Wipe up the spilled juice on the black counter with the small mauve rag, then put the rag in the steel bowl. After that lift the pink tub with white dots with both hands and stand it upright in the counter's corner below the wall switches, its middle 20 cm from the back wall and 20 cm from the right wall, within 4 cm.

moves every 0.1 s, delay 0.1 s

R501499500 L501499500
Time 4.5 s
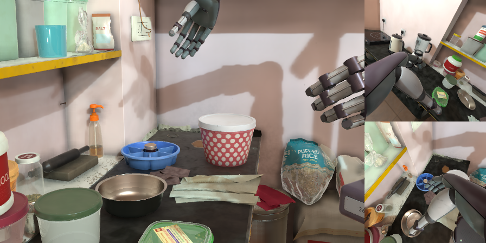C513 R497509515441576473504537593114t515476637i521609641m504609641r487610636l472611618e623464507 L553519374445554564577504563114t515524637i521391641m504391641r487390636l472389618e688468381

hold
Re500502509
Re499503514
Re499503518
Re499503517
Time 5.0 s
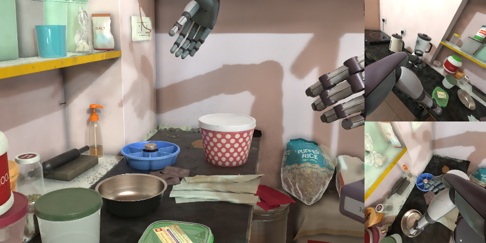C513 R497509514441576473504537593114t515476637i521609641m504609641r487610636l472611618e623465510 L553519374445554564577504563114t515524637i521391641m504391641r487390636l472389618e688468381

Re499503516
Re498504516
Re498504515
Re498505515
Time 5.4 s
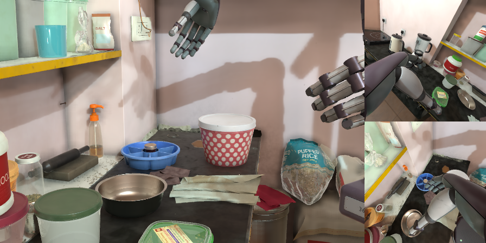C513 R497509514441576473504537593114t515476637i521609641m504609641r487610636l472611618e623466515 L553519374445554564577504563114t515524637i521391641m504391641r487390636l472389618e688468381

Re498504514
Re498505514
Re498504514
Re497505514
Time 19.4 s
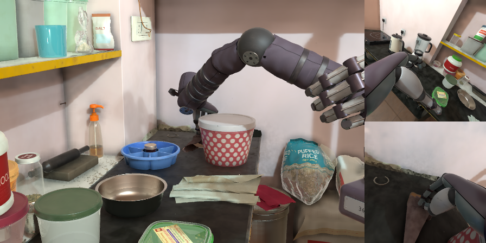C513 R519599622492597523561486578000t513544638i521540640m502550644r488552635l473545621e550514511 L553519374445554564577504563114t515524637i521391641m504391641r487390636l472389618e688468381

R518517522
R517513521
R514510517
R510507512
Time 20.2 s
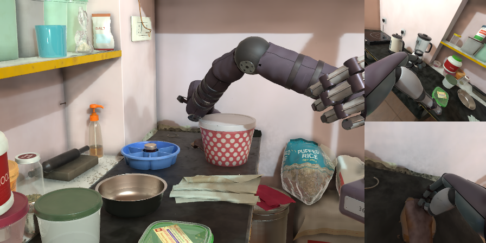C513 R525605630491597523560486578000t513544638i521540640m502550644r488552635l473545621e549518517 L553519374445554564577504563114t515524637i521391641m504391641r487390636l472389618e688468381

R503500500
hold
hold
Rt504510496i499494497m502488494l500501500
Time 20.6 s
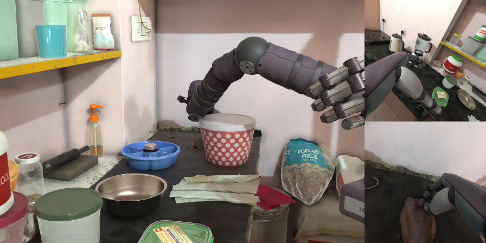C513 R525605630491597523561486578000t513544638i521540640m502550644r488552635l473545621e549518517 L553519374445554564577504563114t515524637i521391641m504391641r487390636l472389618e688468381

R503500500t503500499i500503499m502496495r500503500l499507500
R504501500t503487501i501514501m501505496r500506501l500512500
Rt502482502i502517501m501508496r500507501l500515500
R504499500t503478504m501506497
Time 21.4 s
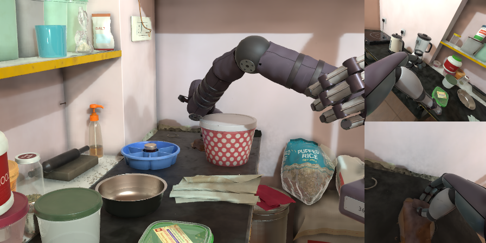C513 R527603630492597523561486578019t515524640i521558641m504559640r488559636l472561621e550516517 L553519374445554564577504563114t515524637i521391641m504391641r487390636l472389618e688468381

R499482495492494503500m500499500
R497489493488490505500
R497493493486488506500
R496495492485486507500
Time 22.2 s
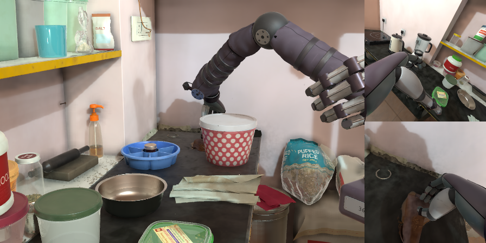C513 R523598625479598495542513590018t515525640i521559641m504558640r488559636l472562621e564501528 L553519374445554564577504563114t515524637i521391641m504391641r487390636l472389618e688468381

hold
hold
hold
R501499500
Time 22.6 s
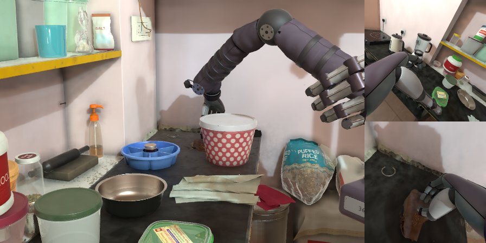C513 R523597624478597491539517591018t515525640i521559641m504558640r488559636l472562621e566500530 L553519374445554564577504563114t515524637i521391641m504391641r487390636l472389618e688468381

hold
Rt500506500i500495500m500496501r500495500l500495500
R501500499
R501502499t500506500i500495500m500495500r500495500l500495500
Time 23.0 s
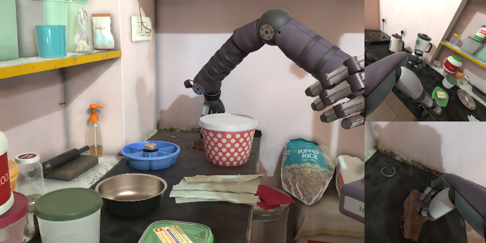C513 R523598624478597491539517591011t515529640i521555641m504555641r488556636l472558621e566500530 L553519374445554564577504563114t515524637i521391641m504391641r487390636l472389618e688468381

R500504499t500506500i500495500m500494500r500495500l500494500
R500507500t500505500i500495500m500494500r500495500l500495500
R500509500t500505500i500494500m500495500r500495500l500494500
R500512500t500501499i500499499m500499499r500495500l500496500
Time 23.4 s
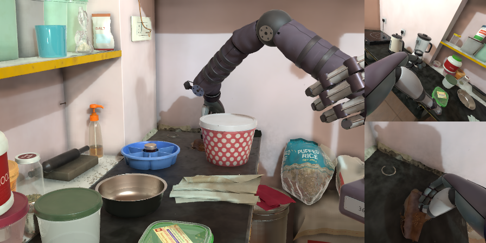C513 R522600624478597491539517591000t515535640i521549641m504549641r488550636l472552621e565501530 L553519374445554564577504563114t515524637i521391641m504391641r487390636l472389618e688468381

R500514500t500511496i499494497m500497498
R501515500t502524491i498488494m500493497
R501513500t504535484i498481491m500490495
R501511499t504527488i498484493m500493497r500496500l500496500
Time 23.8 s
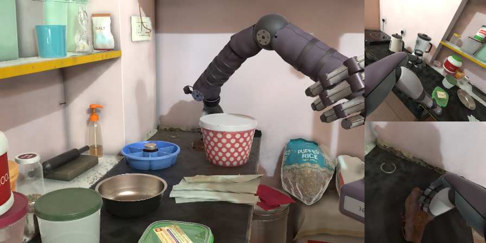C513 R522604624478597491539517591000t514542638i520549640m504546640r488546636l472549621e563504531 L553519374445554564577504563114t515524637i521391641m504391641r487390636l472389618e688468381

Rt505532483i498478489m501491495
Rt506531483
Rm501490495
R502500500
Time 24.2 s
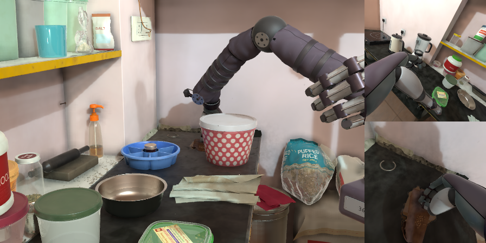C513 R522606624477597491539517591000t514546637i522548641m504546639r488543636l472545621e563505531 L553519374445554564577504563114t515524637i521391641m504391641r487390636l472389618e688468381

Rm501490495
Ri496478489
hold
hold
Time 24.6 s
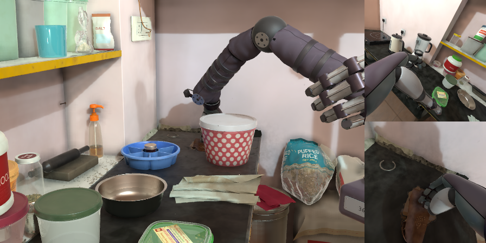C513 R522606624478597491539517591000t514548636i521548641m503545639r488542636l472545621e563505531 L553519374445554564577504563114t515524637i521391641m504391641r487390636l472389618e688468381

R501499499t506527485i497478488
R502500496
R504500492
R507500488i496478488m501490495
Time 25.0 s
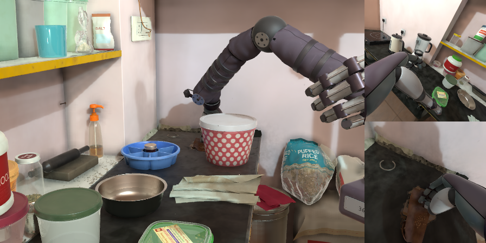C513 R523606623478597491539517591000t514549636i522548641m503545639r488542636l472545621e563504530 L553519374445554564577504563114t515524637i521391641m504391641r487390636l472389618e688468381

R510500485500499501500
R513500491
R514501500
R512501511
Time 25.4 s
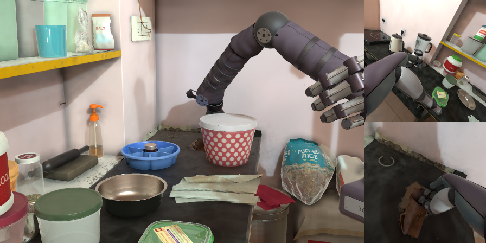C513 R525606620477597491538517591000t513549636i522547641m502544639r488542636l472545621e564501528 L553519374445554564577504563114t515524637i521391641m504391641r487390636l472389618e688468381

R509501519
R502501522
R494501522
R486501517
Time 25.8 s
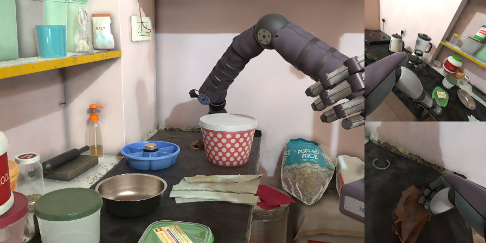C513 R527607626477597491538518591000t513549636i522547641m502543639r488542636l472545621e564504532 L553519374445554564577504563114t515524637i521391641m504391641r487390636l472389618e688468381

R480501511
R477501503
R476501496
R478501488
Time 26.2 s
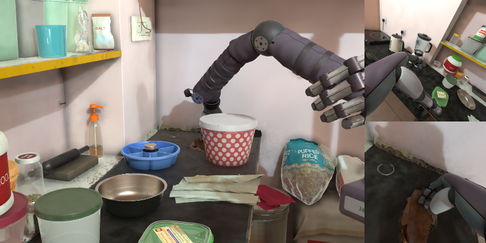C513 R521606629477597491538517591000t513549636i522547641m502543639r488542636l472545621e562508534 L553519374445554564577504563114t515524637i521391641m504391641r487390636l472389618e688468381

R481501482
R489501478
R496501475
R505501476
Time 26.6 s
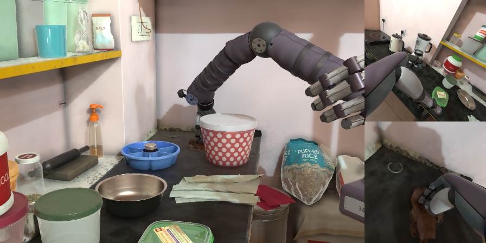C513 R516606623477597491538517591000t513549636i522547641m502543639r488542636l472545621e561508531 L553519374445554564577504563114t515524637i521391641m504391641r487390636l472389618e688468381

R512502479
R519501485
R524501492
R526501500
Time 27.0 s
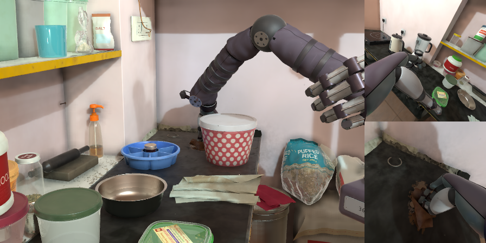C513 R520606618477597491538517591000t513549636i522547641m502543639r488542636l472545621e562503527 L553519374445554564577504563114t515524637i521391641m504391641r487390636l472389618e688468381

R525501507
R521501515
R516501520
R508501523
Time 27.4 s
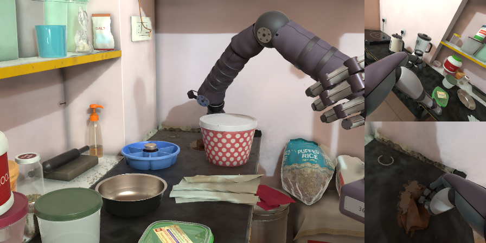C513 R526607621477597491538518591000t513549636i522547641m502543639r488542636l472545621e564502529 L553519374445554564577504563114t515524637i521391641m504391641r487390636l472389618e688468381

R501501524
R492501521
R485501516
R479501508
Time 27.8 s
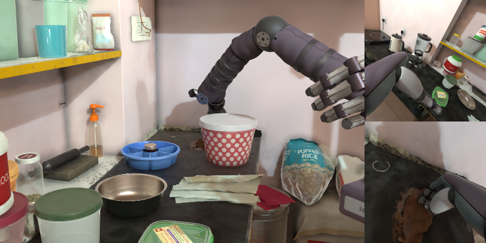C513 R525607628477597491538518591000t513550635i522547641m502543639r488542636l472545621e564506534 L553519374445554564577504563114t515524637i521391641m504391641r487390636l472389618e688468381

R477501501
R477501493
R479501487
R483501481
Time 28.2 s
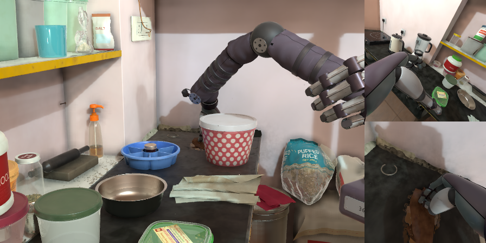C513 R519606628477597491538517591000t513550635i522547641m502543639r488542636l472545621e562509533 L553519374445554564577504563114t515524637i521391641m504391641r487390636l472389618e688468381

R489501477
R498502475
R506501476
R515501481
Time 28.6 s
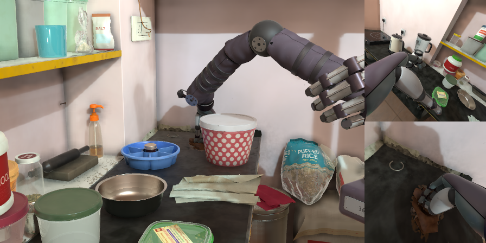C513 R516606621477597491538517591000t513550635i522547641m502543639r488542636l472545621e560506529 L553519374445554564577504563114t515524637i521391641m504391641r487390636l472389618e688468381

R520501486
R524501494
R525501502
R524501509
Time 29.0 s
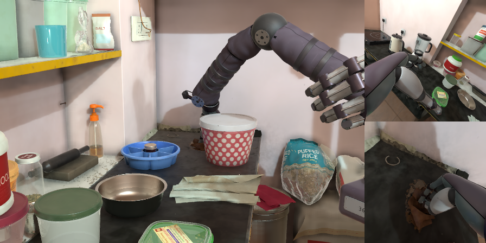C513 R522607618477597491538517591000t513550635i522547641m502543639r488542636l472545621e562502526 L553519374445554564577504563114t515524637i521391641m504391641r487390636l472389618e688468381

R521501516
R515501520
R507501523
R498501523
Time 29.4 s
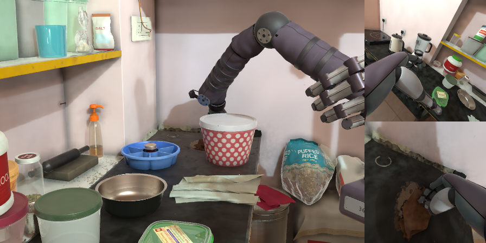C513 R527607623477597491538518591000t513550635i522547641m502543639r488542636l472545621e564503530 L553519374445554564577504563114t515524637i521391641m504391641r487390636l472389618e688468381

R491501521
R484501515
R479501508
R479501502
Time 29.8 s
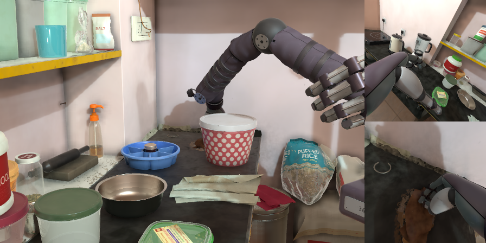C513 R523607629477597491538518591000t513550635i522547641m502543639r488542636l472545621e563507534 L553519374445554564577504563114t515524637i521391641m504391641r487390636l472389618e688468381

R482501498
R488501497
hold
hold
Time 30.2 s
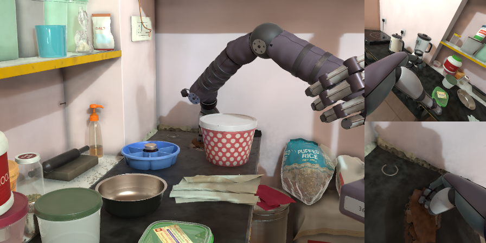C513 R519606629477597491538517591000t513550635i522547641m502543639r488542636l472545621e562509534 L553519374445554564577504563114t515524637i521391641m504391641r487390636l472389618e688468381

R498501499
hold
hold
R499501499
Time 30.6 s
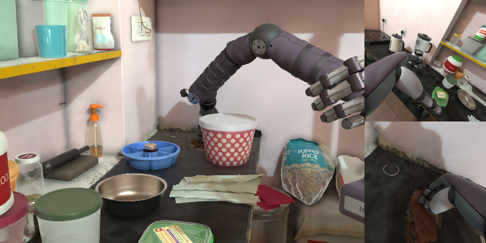C513 R519606628477597491538517591000t513550635i522547641m502543639r488542636l472545621e561510534 L553519374445554564577504563114t515524637i521391641m504391641r487390636l472389618e688468381

R497501499
R493501498
R489502493
R486502487500501500500
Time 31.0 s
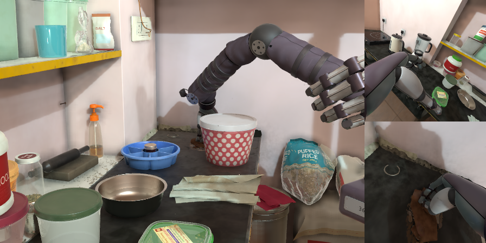C513 R517606628477597491538517591000t513550635i522547641m502543639r488542636l472545621e561510534 L553519374445554564577504563114t515524637i521391641m504391641r487390636l472389618e688468381

R487502481
R489502476
R496502474
R503502474
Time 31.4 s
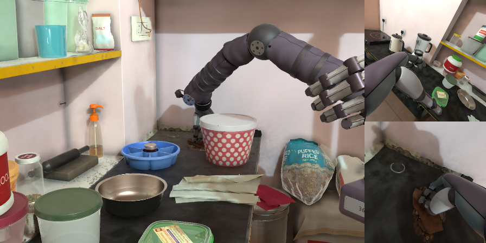C513 R514606623477597491539517591000t513550635i522547641m502543639r488542636l472545621e559509530 L553519374445554564577504563114t515524637i521391641m504391641r487390636l472389618e688468381

R511502477
R518501482
R523502489
R526501495
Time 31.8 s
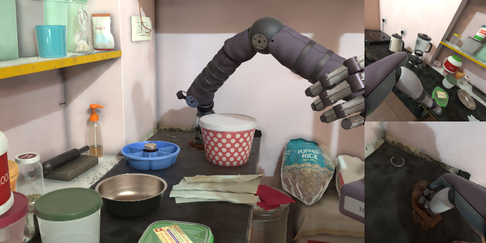C513 R517607617477597491538517591000t513550635i522547641m502543639r488542636l472545621e560504525 L553519374445554564577504563114t515524637i521391641m504391641r487390636l472389618e688468381

R527501502
R527501508
R524501514
R521501518
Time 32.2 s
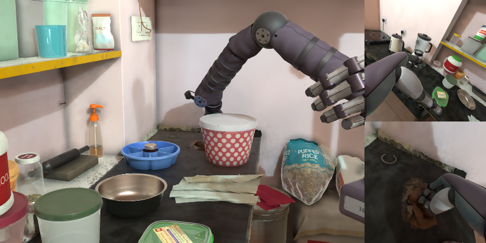C513 R525607618477597491538517591000t513550635i522547641m502543639r488542636l472545621e562502526 L553519374445554564577504563114t515524637i521391641m504391641r487390636l472389618e688468381

R516501522
R510501524
R503501525
R495501523
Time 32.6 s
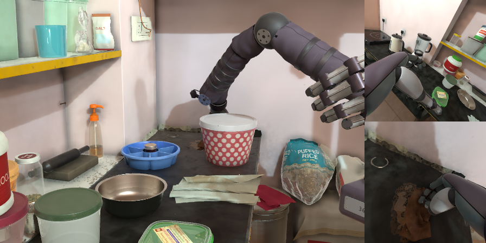C513 R528607625478597491539517591000t513550635i522547641m502543639r488542636l472545621e564503531 L553519374445554564577504563114t515524637i521391641m504391641r487390636l472389618e688468381

R487501519
R481501514
R477501507
R475501500
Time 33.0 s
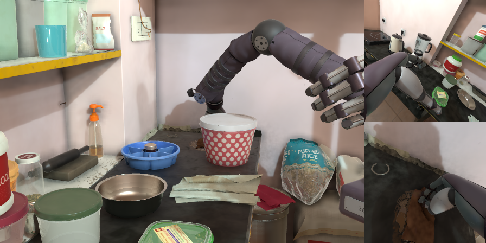C513 R524607630478597491539517591000t513550635i522547641m502543639r488542636l472545621e563508535 L553519374445554564577504563114t515524637i521391641m504391641r487390636l472389618e688468381

R475501493
R476501488
R478501482t506525486
R482501479
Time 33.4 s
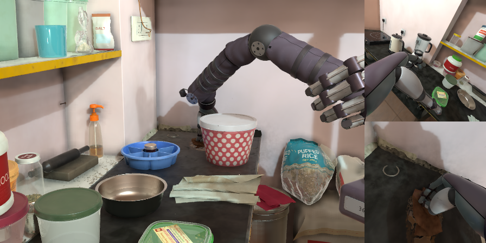C513 R517606628478597491539517591000t513550635i522547641m502543639r488542636l472545621e560511533 L553519374445554564577504563114t515524637i521391641m504391641r487390636l472389618e688468381

R488502476
R495502474
R503502475
R510502476
